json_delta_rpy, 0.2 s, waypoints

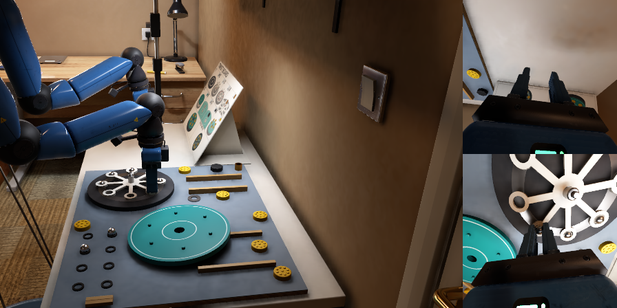R 470 9 833, -1 1 -100, -1 100 1, 15. L 464 386 886, 20 0 -98, 0 100 0, 40. Base. Camera 474 -1076 1388, 18 90 -39, 98 -18 4

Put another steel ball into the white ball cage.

{"right": {"position": {"x": 0.1, "y": 0.0, "z": 0.7}, "grip": 0.36}, "left": {"position": {"x": -0.1, "y": -0.1, "z": 0.1}}}
